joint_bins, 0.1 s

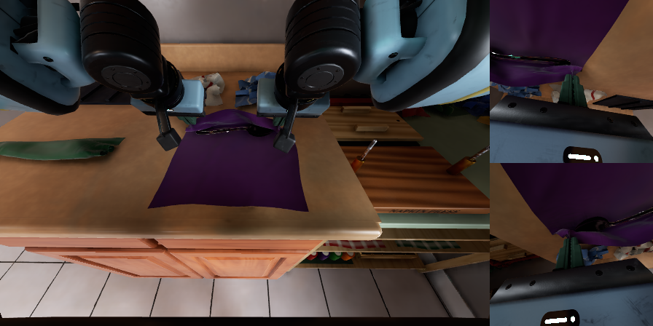R joints 152 27 -98 113 77 -82 88, 556 -78 944, 58 -1 -81, 2 100 0, 2. L joints 153 35 -101 116 76 -78 80, 566 129 941, 59 0 -81, 3 100 2, 2. Torso joints 262. Base. Head 0 49. Camera 235 0 1159, 66 0 -75, 0 -100 0

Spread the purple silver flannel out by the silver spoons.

128 128 126 136 121 127 136 12 121 131 134 137 117 122 135 9 128 128 128 128 128 128
